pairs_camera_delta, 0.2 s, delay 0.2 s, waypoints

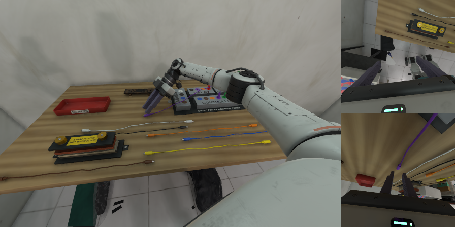R -123 -23 617, -63 75 22, 47 59 -66, 30. L -449 75 146, 0 75 66, 88 -32 36, 128. Base. Head -29 42. Camera 440, 0 -75 -66

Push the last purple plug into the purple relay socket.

R: position x=+0 y=+24 z=+21 rotation rx=+0.0 ry=+0.3 rz=-0.4 | L: position x=-1 y=+0 z=+0 | base forward=+0 left=+0 turn_left=+0.0 | head pan=+0.5 tilt=+0.0
